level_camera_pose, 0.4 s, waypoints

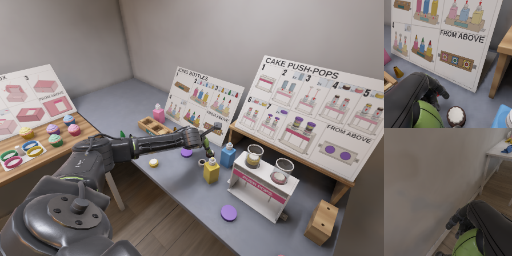R 668 366 -18, 24 80 56, 92 0 -40, 26, tips 15 18 124, 15 75 126, 6 43 74, -10 40 66, -21 39 59. L 74 581 604, 46 88 11, 21 1 -98, 33, tips 15 -15 124, 15 -81 126, 6 -43 73, -10 -40 66, -21 -39 59. Base. Head 42 38. Camera 1413, 0 61 79, 100 0 0
R667591245524580556592500460026t500500500i500500500m500500500r500500500l500500500 L519645401546588511521501402033t500500500i500500500m500500500r500500500l500500500 B500500500 E500500

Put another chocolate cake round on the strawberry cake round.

Rt500499500m499500500 L520653402546588510521501402032t500501500i500501500m500500501r500500501l500500501 E499500
